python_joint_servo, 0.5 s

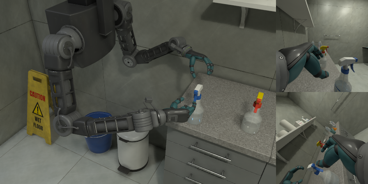R joints 9 20 -7 106 -96 43 -147, 564 -103 1068, 6 100 -5, 100 -6 0, 22, tips 15 21 125, 15 72 126, 6 43 74, -10 41 66. L joints -1 12 0 128 31 -54 25, 542 170 1045, 43 -59 -68, -89 -18 -42, 58, tips 15 -10 125, 21 -83 126, 4 -83 125, -12 -84 121. Torso joints 389. Base. Camera 793 -972 1759, -38 71 -59, 88 47 -1
right.servo_j([0.148, 0.345, -0.121, 1.849, -1.678, 0.756, -2.566])
right.gripper.move(0.022)
right.move_thumb(0.015, 0.021, 0.125)
right.move_index(0.015, 0.072, 0.126)
right.move_middle(0.006, 0.043, 0.074)
right.move_ring(-0.010, 0.041, 0.066)
left.servo_j([-0.019, 0.205, 0.008, 2.225, 0.548, -0.947, 0.439])
left.gripper.move(0.058)
left.move_thumb(0.015, -0.010, 0.125)
left.move_index(0.021, -0.083, 0.126)
left.move_middle(0.004, -0.083, 0.125)
left.move_ring(-0.012, -0.084, 0.121)
torso.move(0.389)
base.move(0.000, 0.000, 0.000)

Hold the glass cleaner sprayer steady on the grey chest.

right.servo_j([0.144, 0.288, -0.136, 1.788, -1.588, 0.758, -2.690])
right.move_middle(0.005, 0.043, 0.074)
left.servo_j([0.358, 0.220, -0.115, 2.110, 0.497, -1.474, 0.652])
left.move_index(0.021, -0.083, 0.125)
left.move_middle(0.004, -0.084, 0.125)
left.move_ring(-0.012, -0.083, 0.121)
